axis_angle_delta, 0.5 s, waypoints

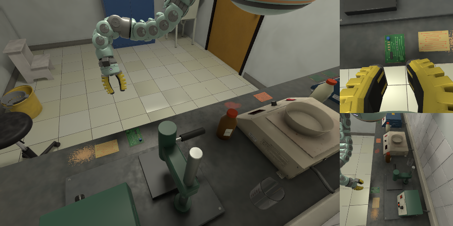R 486 311 229, -40 41 -82, 71 70 0, 27. Camera 136 770 640, 18 -68 -71, -96 -28 3

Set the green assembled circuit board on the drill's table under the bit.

position: 0.0 0.0 -4.9; gripper: 2.5
